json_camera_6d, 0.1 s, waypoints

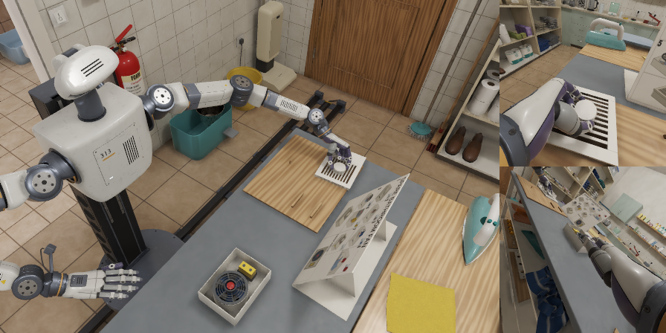R -400 359 1103, 37 58 73, 92 -36 -18, 29, tips 55 104 74, 27 143 97, 5 153 102, -17 142 101, -40 123 85. L 363 -1 1531, 0 100 5, -100 0 -2, 29, tips 15 -16 124, 16 -75 126, 6 -44 67, -10 -40 60, -21 -39 54. Base. Camera 1156, 2 -68 -74
{"right": {"position": [-0.400, 0.359, 1.103], "rotation": [-0.155, -0.731, 0.664, 0.917, -0.357, -0.179], "gripper": 0.029, "thumb": [0.055, 0.104, 0.074], "index": [0.027, 0.143, 0.097], "middle": [0.005, 0.153, 0.102], "ring": [-0.017, 0.142, 0.101], "little": [-0.040, 0.123, 0.085]}, "left": {"position": [0.363, -0.001, 1.531], "rotation": [0.021, 0.047, -0.999, -1.000, -0.001, -0.021], "gripper": 0.029, "thumb": [0.015, -0.016, 0.124], "index": [0.016, -0.075, 0.126], "middle": [0.006, -0.044, 0.067], "ring": [-0.010, -0.040, 0.060], "little": [-0.021, -0.039, 0.054]}, "base": [0.000, 0.000, 0.000]}

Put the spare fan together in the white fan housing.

{"right": {"position": [-0.400, 0.359, 1.103], "rotation": [-0.162, -0.727, 0.667, 0.914, -0.366, -0.176], "gripper": 0.030, "thumb": [0.056, 0.104, 0.074], "index": [0.027, 0.143, 0.097], "middle": [0.005, 0.153, 0.101], "ring": [-0.018, 0.145, 0.097], "little": [-0.041, 0.124, 0.084]}, "left": {"position": [0.358, -0.029, 1.492], "rotation": [0.020, 0.046, -0.999, -1.000, 0.000, -0.020], "gripper": 0.014, "thumb": [0.017, -0.044, 0.117], "index": [0.019, -0.046, 0.117], "middle": [0.006, -0.044, 0.065], "ring": [-0.010, -0.041, 0.058], "little": [-0.021, -0.039, 0.054]}, "base": [0.000, 0.001, 0.000]}
